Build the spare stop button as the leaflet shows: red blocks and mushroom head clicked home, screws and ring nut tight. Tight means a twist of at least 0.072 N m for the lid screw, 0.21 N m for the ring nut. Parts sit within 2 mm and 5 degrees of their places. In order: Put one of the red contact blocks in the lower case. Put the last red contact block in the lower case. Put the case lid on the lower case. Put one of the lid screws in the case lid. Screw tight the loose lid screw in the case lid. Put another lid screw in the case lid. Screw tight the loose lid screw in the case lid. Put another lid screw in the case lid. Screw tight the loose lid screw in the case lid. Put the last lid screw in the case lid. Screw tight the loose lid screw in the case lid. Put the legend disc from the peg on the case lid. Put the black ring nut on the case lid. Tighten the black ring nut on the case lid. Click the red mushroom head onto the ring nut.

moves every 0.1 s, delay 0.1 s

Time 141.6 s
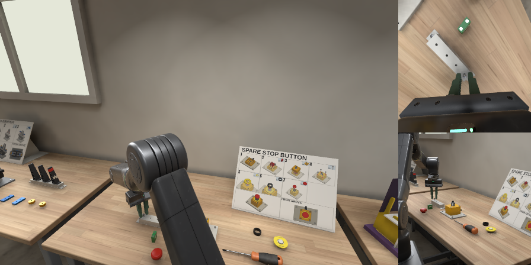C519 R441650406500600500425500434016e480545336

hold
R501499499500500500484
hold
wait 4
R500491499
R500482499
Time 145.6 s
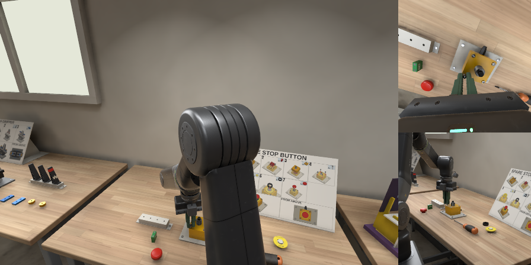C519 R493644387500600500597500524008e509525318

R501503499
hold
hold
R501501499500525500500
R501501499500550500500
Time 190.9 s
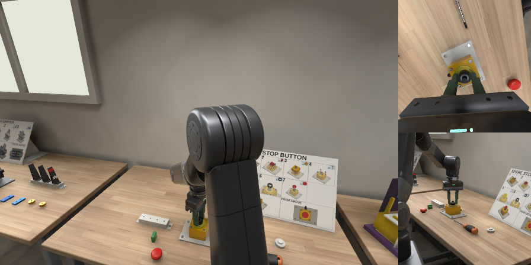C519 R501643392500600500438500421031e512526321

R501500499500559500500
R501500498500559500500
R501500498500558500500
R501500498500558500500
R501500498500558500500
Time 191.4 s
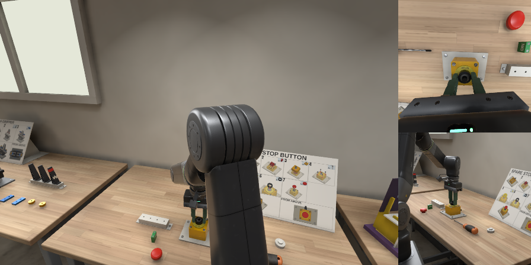C519 R501643392500600500402500522031e512526321

R500500498500558500500
R500500498500558500500
R500500498500558500500
R500500498500559500500
R500500498500559500500
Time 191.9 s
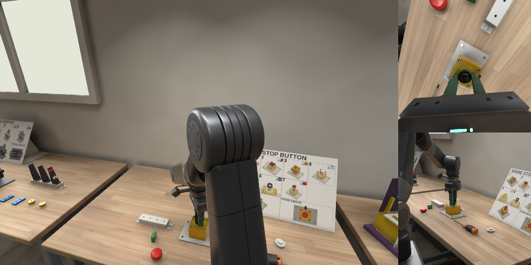C519 R501643392500600500477500597031e512526321

R500500498500558500500
R500500498500558500500
R500500499500554500510
R500500499500533500506
R500500499500511500500
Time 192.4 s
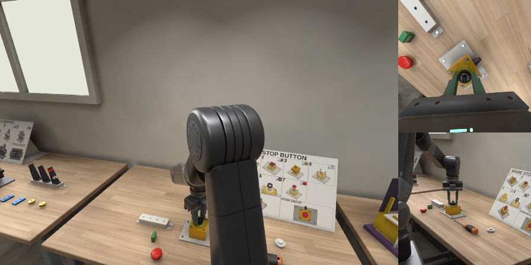C519 R501643392500600500576500565031e512526321

hold
hold
hold
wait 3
R501499499
R502499499
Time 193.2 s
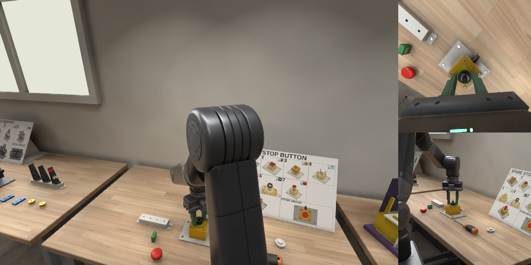C519 R501643392500600500582500557037e512526321

hold
hold
hold
R500499499500477500500
R500499499500453501500
R500499499500445501500
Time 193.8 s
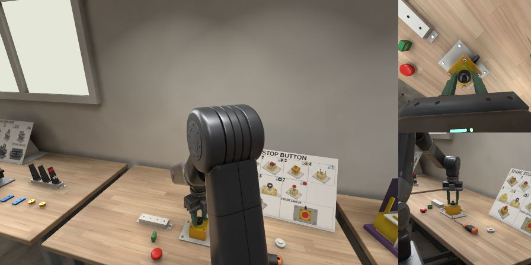C519 R501643392500600500566500575037e512526321

R501499499501445500500
R501499499501444500500
R501500499500444500500
R501500499499445500500
R500499499500445500500
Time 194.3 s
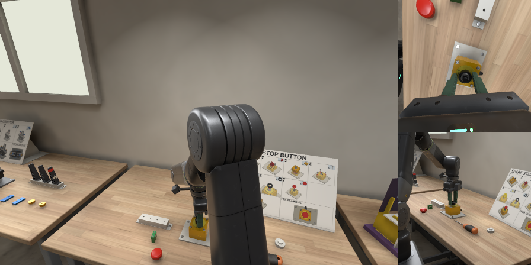C519 R501643392500600500475500597037e512526321

R500499499500444500500
R501499499500444500500
R501500500500445500500
R501500500500445500500
R500499499500445500500
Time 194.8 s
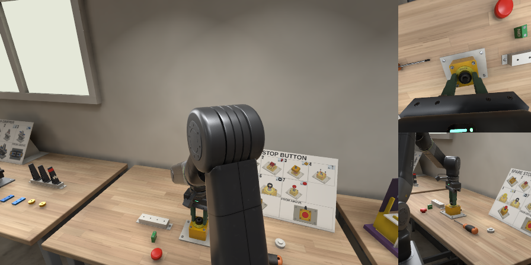C519 R501643392500600500401500515037e512526321

R500499499500445500500
R501499499500444500500
R501499499500444500500
R501499499500445500500
R501500499500445500500
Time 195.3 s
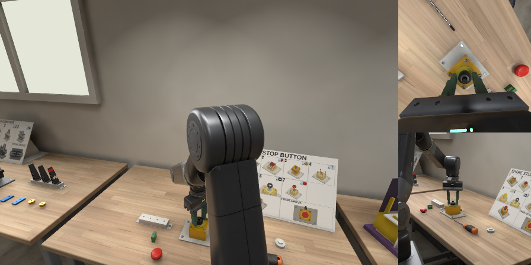C519 R501643392500600500440500420037e512526321

R500500499500444500500
R500499499500444500500
R501499499500445500500
R501499499500449500463
R501499499500468501500
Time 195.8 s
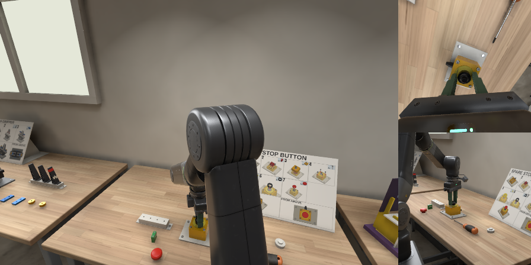C519 R501643392501600500540499408037e512526321

hold
R501500499501499500500
R501500498
hold
hold
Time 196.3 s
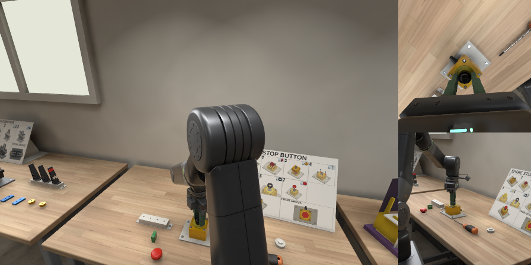C519 R501643392500600501557500418031e512526320

hold
R501500498500524500500
R501500498500548500500
R501500498500555500500
R501500498500556500500
R501500498500556500500
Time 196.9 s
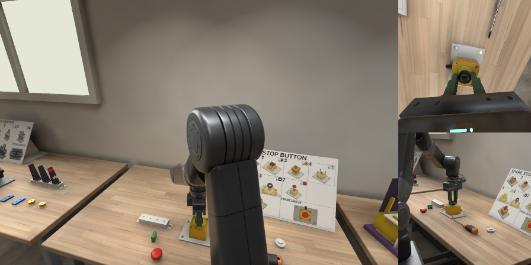C519 R501643392500600500482500402031e512526321

R501500498500556500500
R501500499500556500500
R501500499500555500500
R501500499500555500500
R501500499500556500500
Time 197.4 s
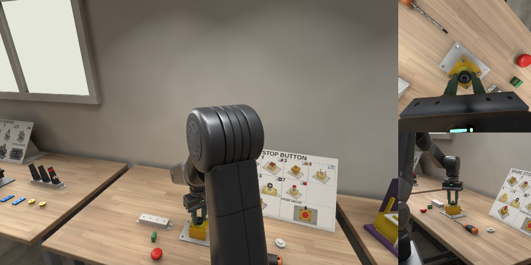C519 R501643392501600500409500459031e512526321

R501500499500556500500
R501500499500555500500
R501500499500555500500
R501500499500556500500
R501500499500556500500
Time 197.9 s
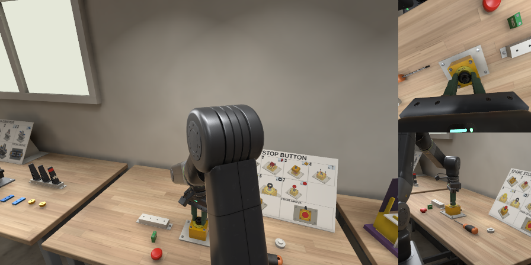C519 R501643392500600499427500568031e512526321

R501500499500556500500
R502500499500556500500
R502500499500555500500
R502500498500555500500
R502500498500556500500
